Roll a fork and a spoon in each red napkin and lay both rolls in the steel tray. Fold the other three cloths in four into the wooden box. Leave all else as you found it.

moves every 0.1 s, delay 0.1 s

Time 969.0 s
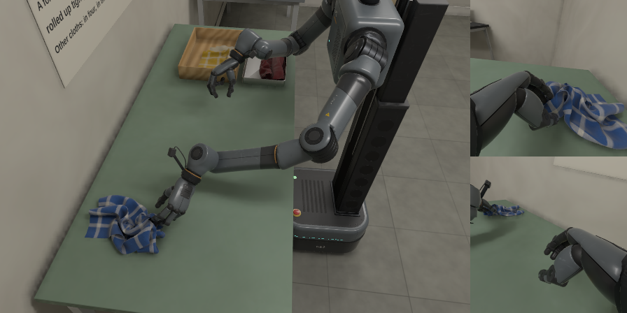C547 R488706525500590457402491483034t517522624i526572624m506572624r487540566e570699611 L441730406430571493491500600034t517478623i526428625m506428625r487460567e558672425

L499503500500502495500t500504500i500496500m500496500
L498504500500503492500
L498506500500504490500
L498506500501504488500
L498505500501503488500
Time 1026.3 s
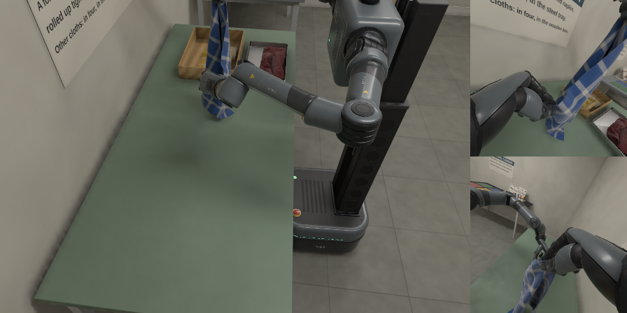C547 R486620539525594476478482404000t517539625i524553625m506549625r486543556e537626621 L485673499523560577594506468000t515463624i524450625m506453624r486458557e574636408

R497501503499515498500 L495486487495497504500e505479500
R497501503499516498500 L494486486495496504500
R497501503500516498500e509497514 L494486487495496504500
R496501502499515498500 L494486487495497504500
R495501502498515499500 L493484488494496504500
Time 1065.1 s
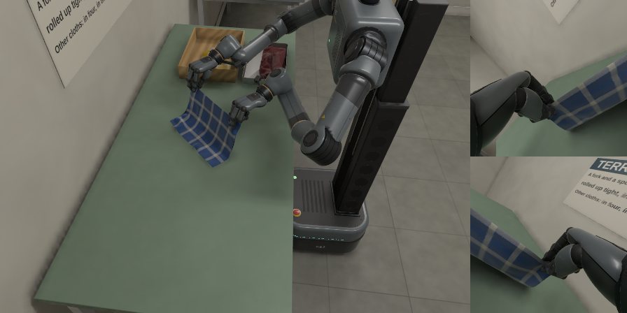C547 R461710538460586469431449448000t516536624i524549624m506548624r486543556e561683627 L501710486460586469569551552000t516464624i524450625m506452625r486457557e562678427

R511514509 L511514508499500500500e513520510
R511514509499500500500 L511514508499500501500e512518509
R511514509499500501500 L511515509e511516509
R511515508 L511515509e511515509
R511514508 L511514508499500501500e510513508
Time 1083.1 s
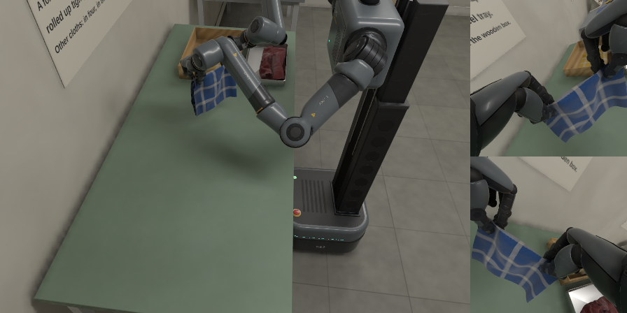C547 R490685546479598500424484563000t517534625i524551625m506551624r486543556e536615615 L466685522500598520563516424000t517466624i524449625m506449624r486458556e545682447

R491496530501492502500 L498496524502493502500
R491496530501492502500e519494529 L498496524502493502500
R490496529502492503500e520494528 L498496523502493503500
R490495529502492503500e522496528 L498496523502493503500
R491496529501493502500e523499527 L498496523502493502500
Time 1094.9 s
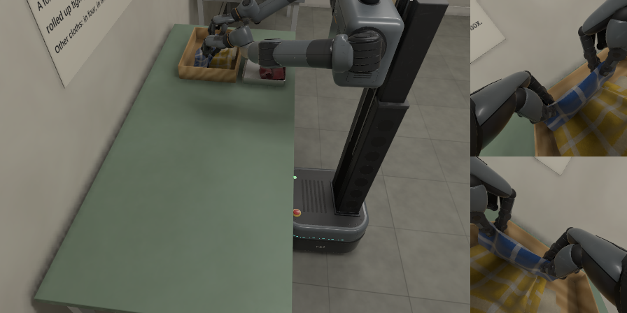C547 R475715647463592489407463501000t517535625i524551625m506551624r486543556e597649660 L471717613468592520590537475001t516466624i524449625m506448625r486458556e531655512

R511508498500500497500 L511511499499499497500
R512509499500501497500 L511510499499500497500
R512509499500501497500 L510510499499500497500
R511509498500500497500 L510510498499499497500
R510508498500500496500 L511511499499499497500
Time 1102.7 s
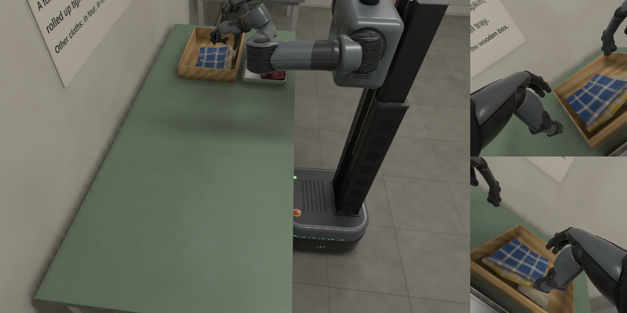C547 R500689641483598490402483503069t517503623i527589624m506589624r487540567e620634660 L490689588482596519594523474070t517497623i528410625m506410624r487460566e519639482

R511487491501501496500 L505490466
R511489492502500496500 L505491466499501498500
R511487492502500497500 L505489467
R511488491501500496500 L505490466499501498500
R511488491501500496500 L505491466
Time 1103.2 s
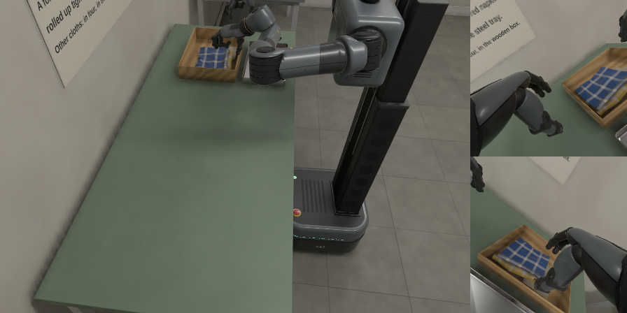C547 R507681636490599492401490503069t517503623i527589624m506589624r487540567e625636659 L493683567485597519594520472070t517497623i528410625m506410624r487460566e522635459

R510489491501500497500 L504492466499501498500
R509491491501500497500 L504494466e514490466
R508494491501500496500e501499500 L504497465500501498500e517492464
R508495492501500496500e499493500 L503499465500501497500e520494465
R508495491502500497500e499494500 L503500465e522493466
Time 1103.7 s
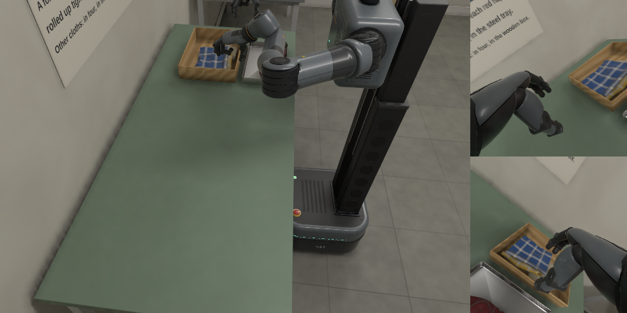C547 R512677632495600494400495503069t517503623i527589624m506589624r487540567e626637659 L496680550489597519594517471070t517497623i528410625m506410624r487460566e528632444

R508497490502500497500 L504501464500501498500
R507496491501500497500 L504500465500502498500
R506496492501500497500 L503499469500501498500
R505497495501500497500 L502500479
R503499497 L501501488499501499500
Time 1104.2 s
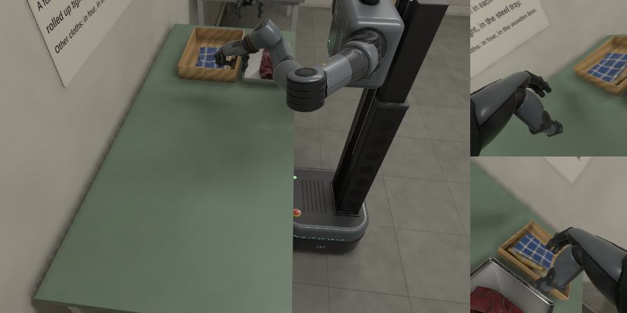C547 R516675627501600497400501503069t517503623i527589624m506589624r487540567e625635659 L498680532492598520594514469070t517497623i528410625m506410624r487460566e544628425

R502500498 L502501495499502499500e505523492
R502499498500500499500 L501500493e507554493
R502499497 L500501489e512565493
R502498497501500499500 L500501487e514560498
R502498497501500499500 L501499486500500500500e518566506
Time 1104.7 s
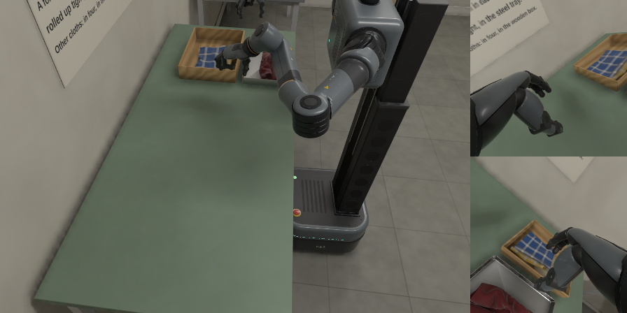C547 R517674626503600498400503503069t517503623i527589624m506589624r487540567e625634659 L498680527494598520593513467070t517497623i528410625m506410624r487460566e549651422

R504498496501500498500 L501499481e527586519
R505498495501500498500 L501500475500500499500e535595535
R505497494501500498500 L502502474e534580544
R505497494501500498500 L502502478499500499500e526557544
R503498496 L501501486499500499500e515532533
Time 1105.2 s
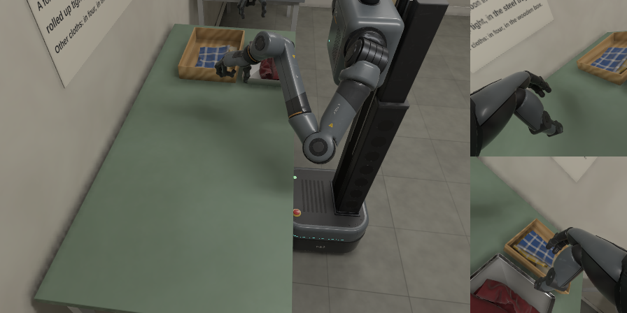C547 R520673623506600500400506503069t517503623i527589624m506589624r487540567e624634659 L499680515495598521594512467070t517497623i528410625m506410624r487460566e566692439

R501500499500500499500 L500500495e505512515
Le499502504
hold
hold
hold
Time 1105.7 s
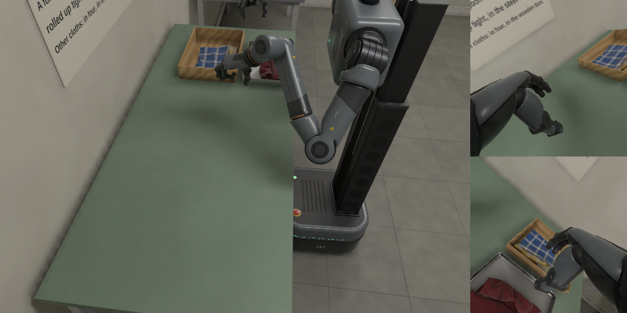C547 R520673622507600500400507503069t517503623i527589624m506589624r487540567e624633659 L499680513496598520594511466070t517497623i528410625m506410624r487460566e567696443

hold
L501500501
hold
hold
hold
hold
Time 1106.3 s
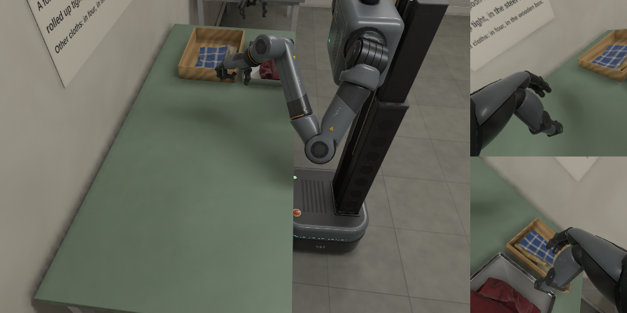C547 R520673623507600500400507503069t517503623i527589624m506589624r487540567e624633659 L500680514496598520594511466070t517497623i528410625m506410624r487460566e567696443

hold
hold
hold
hold
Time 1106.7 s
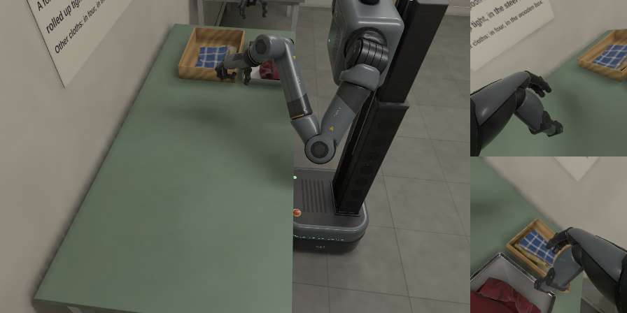C547 R520673623507600500400507503069t517503623i527589624m506589624r487540567e624633659 L500680514496598520594511466070t517497623i528410625m506410624r487460566e567696443

hold
hold
hold
hold
hold
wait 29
done
